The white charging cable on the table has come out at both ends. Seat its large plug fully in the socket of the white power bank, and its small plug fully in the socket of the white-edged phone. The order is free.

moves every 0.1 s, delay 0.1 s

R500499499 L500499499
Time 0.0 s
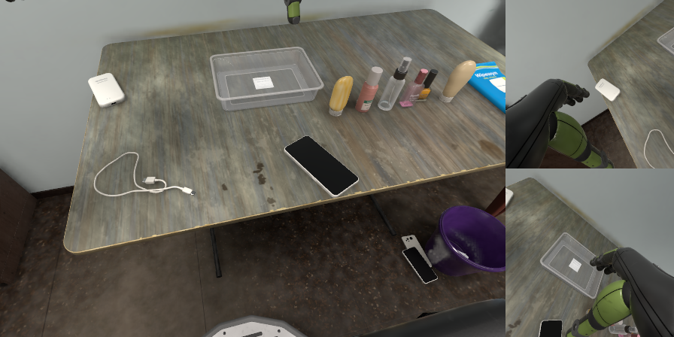C552 R512537357500600499477501597096t515488623i521606624m504606625r487607622l472604602e586519315 L421536343500600500524500403096t515512623i521394624m504394625r487393622l472396602e386527269

hold
R499500498499500501500
R496501497498501504500 L501499499
R493503496496502506500
R490505494494502508500e500502501
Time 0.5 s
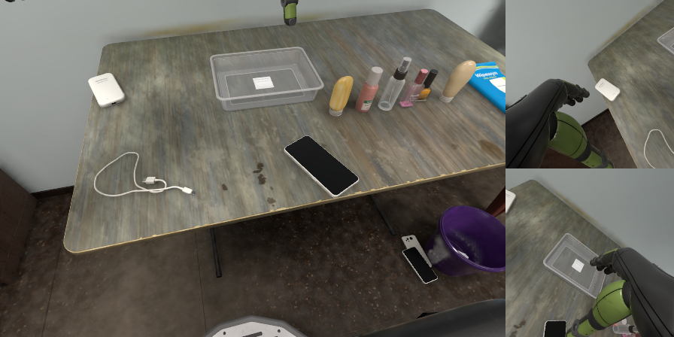C552 R510538356495600496479503598096t515488623i521606624m504606625r487607622l472604602e585520316 L421536343500600500524499403096t515512623i521394624m504394625r487393622l472396602e386527269

R486506492492503510500e500501500
R483506490491504513500e500503501
R480506488488505515500e500505502
R479506486485506516500e500505503
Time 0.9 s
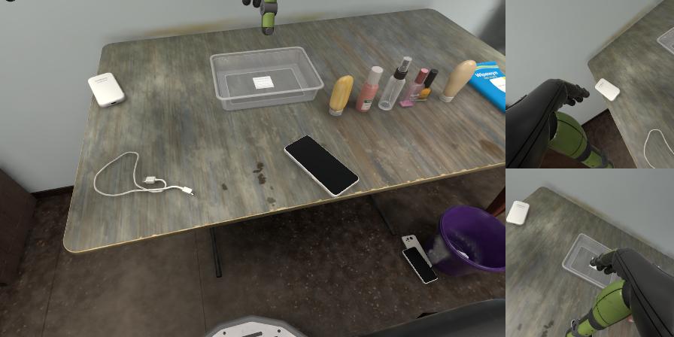C552 R501541351477596483483514598096t515488623i521606624m504606625r487607622l472604602e586521316 L421535343500600500524499403096t515512623i521394624m504394625r487393622l472396602e386527269

R477505485483508517500e500506503
R475503484481510519500e500507503
R474501482477511520500e500508503
R473498481473513521500e500508503
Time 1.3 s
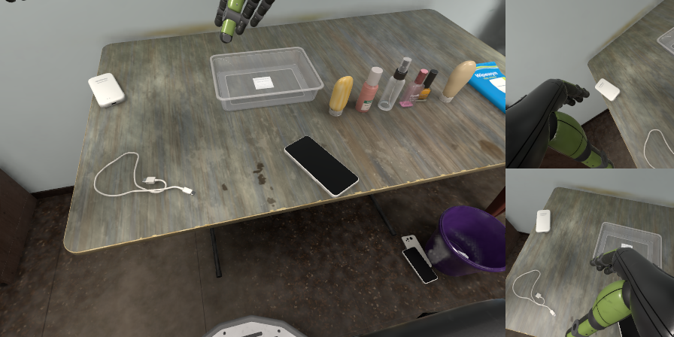C552 R489542344449577462489538592096t515488623i521606624m504606625r487607622l472604602e585524317 L421536343500600500524499403096t515512623i521394624m504394625r487393622l472396602e386527269

R474495482470515521500e501509503
R475492484467516521500e501510503
R475489486463517520500e501510503
R476486489458519520500e501511503
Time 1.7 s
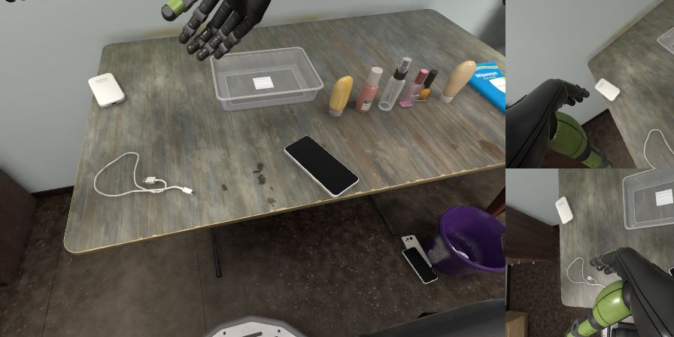C552 R477538337420535451492575566096t515488623i521606624m504606625r487607622l472604602e586527319 L421536343500600500524499403096t515512623i521394624m504394625r487393622l472396602e386527269

R479483493455520518500e500510503
R482482498452520517500e501512503
R485482503448520516500e501513503
R488484509445519514500e501513503
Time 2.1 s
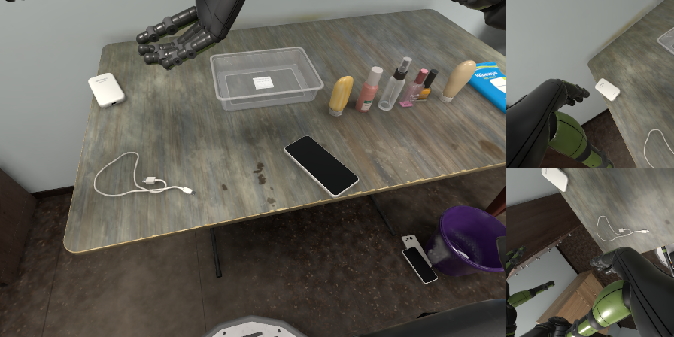C552 R468528337405482473480598505096t515488623i521606624m504606625r487607622l472604602e586532320 L421536343500600500524499403096t515512623i521394624m504394625r487393622l472396602e386527269

R491487515441519513500e500513503
R494490521438519512500
R498491524439518512500
R504479524446518517500
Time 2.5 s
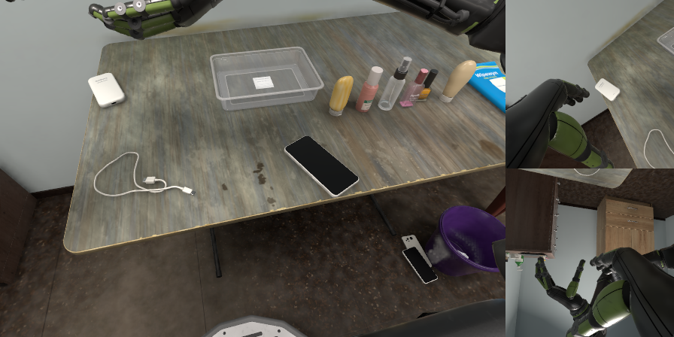C552 R465523348411465528455562436096t515488623i521606624m504606625r487607622l472604602e586537321 L421536343500600500524499403096t515512623i521394624m504394625r487393622l472396602e386527269

R512469524453519520500
R517469524456518521500
R514472522456516521500
R508479520456514520500
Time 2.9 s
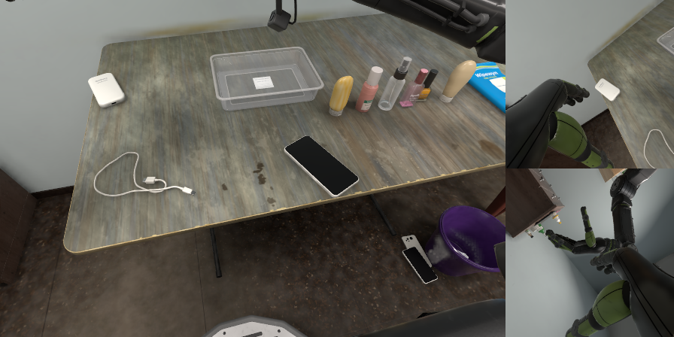C552 R471512361434477572427495431096t515488623i521606624m504606625r487607622l472604602e590539319 L421535343500600500524500403096t515512623i521394624m504394625r487393622l472396602e386527269

R505487518457513519500
R505497517457513517500
R507506514457514515500
R508513510458514513500e493490501
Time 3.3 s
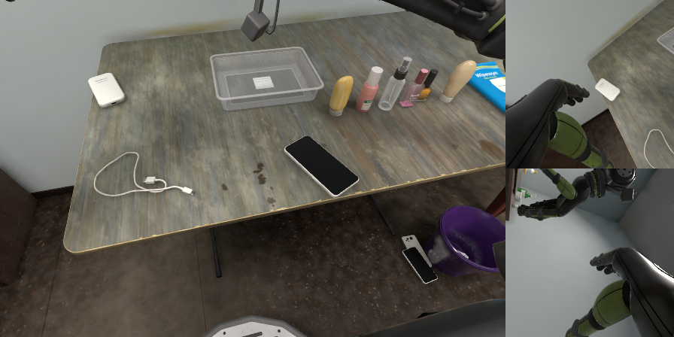C552 R474512369452516586425441469096t515488623i521606624m504606625r487607622l472604602e587537320 L421536343500600500524499403096t515512623i521394624m504394625r487393622l472396602e386527269

R508519506460514511500e495488500
R510523502461515510500e494489500
R511528498463516508500e494490500
R512530493465516505500
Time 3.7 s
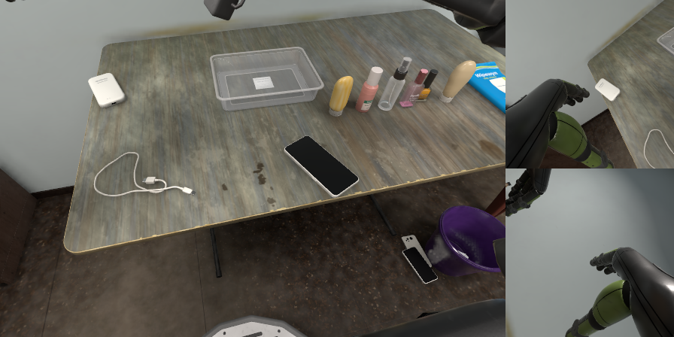C552 R478524370464558573435428525096t515488623i521606624m504606625r487607622l472604602e585532320 L421536343500600500524499403096t515512623i521394624m504394625r487393622l472396602e386527269

R513530489468516503500
R515529486470517502500
R516528483473517500500e495491500
R517526481476517499500e496490499
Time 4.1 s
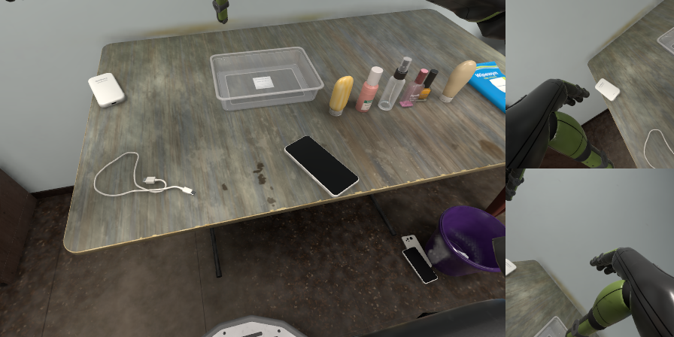C552 R485538363477585548450448569096t515488623i521606624m504606625r487607622l472604602e583530320 L421536343500600500524499403096t515512623i521394624m504394625r487393622l472396602e386527269

R518523479478516498500e496491499
R518521479480515496500
R518518480483514495500
R518516480485513495500
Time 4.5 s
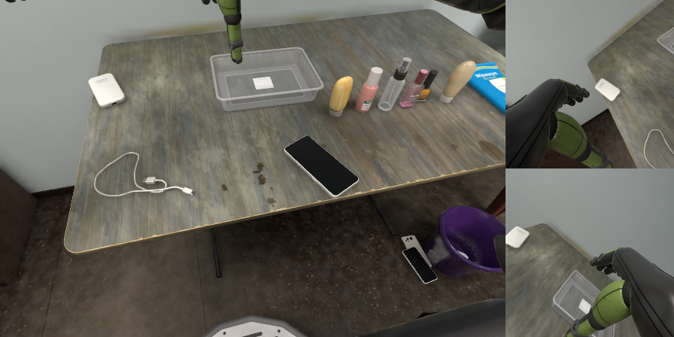C552 R493549354489596524467473590096t515488623i521606624m504606625r487607622l472604602e582527320 L421536343500600500524499403096t515512623i521394624m504394625r487393622l472396602e386527269

R517515482486513496500
R516514485488513497500
R515513487490512497500
R513510489491510497500
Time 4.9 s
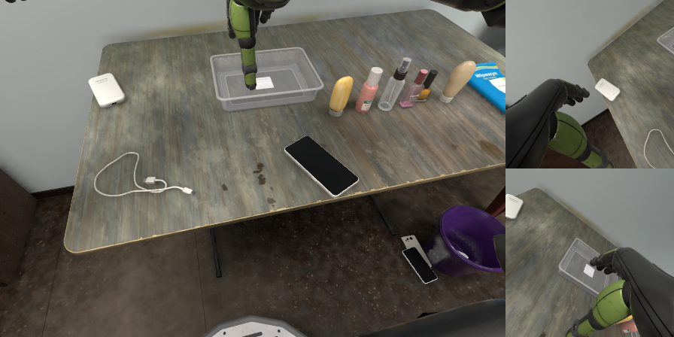C552 R500555346497600508484492598096t515488623i521606624m504606625r487607622l472604602e581526320 L421536343500600500524499403096t515512623i521394624m504394625r487393622l472396602e386527269

R510507491493508498500
R508505493495506498500
R506503496498504499500
R503500498499502499500
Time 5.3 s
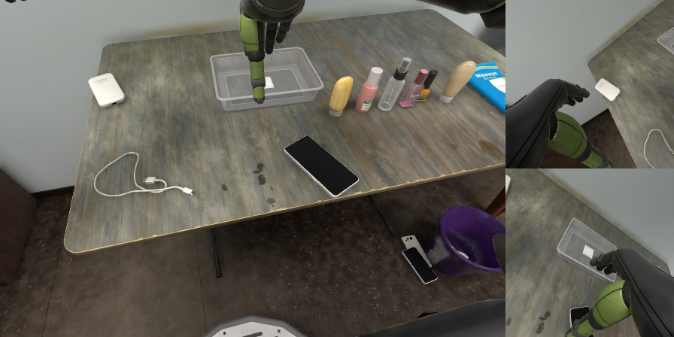C552 R504558343500600500494500600096t515488623i521606624m504606625r487607622l472604602e581526320 L421536343500600500524499403096t515512623i521394624m504394625r487393622l472396602e386527269

hold
R500499499
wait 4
R501498498
hold
